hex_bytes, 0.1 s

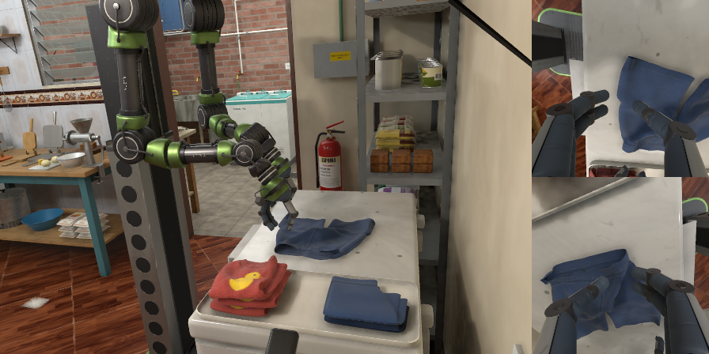R -1 508 1118, 6 99 9, -86 1 52, 32, tips 0 -25 146, 12 24 146, -12 24 147. L 3 511 1313, -1 100 -9, 97 -1 -25, 32, tips 0 25 145, 12 -24 146, -12 -24 146. Base. Camera 598, -3 30 95, 100 9 0

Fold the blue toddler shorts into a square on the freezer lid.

8028378407DD82B7C9BF98008008008008008008008008008048138358367F77EDBF5800800800800800800800800800800800800
